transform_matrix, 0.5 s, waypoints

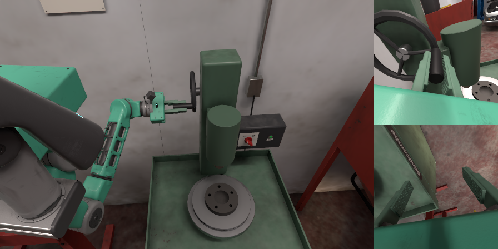R 403 13 181, 0 0 -100, 0 -100 0, 104. L 282 569 495, 98 17 0, 15 -83 -53, 20. Base. Camera 383 -105 1034, -11 72 -68, 99 12 -3
right matrix: 1.000 0.001 0.003 0.403 0.001 -1.000 -0.002 0.013 0.003 0.002 -1.000 0.181; gripper: 0.104
left matrix: 0.096 0.145 0.985 0.282 -0.524 -0.834 0.174 0.569 0.847 -0.532 -0.004 0.495; gripper: 0.020
base: 0.000 0.000 0.000

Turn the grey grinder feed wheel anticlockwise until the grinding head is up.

right matrix: 1.000 0.001 0.003 0.403 0.001 -1.000 -0.001 0.014 0.003 0.001 -1.000 0.182
left matrix: 0.067 0.160 0.985 0.282 -0.392 -0.903 0.174 0.568 0.918 -0.398 0.002 0.509; gripper: 0.000
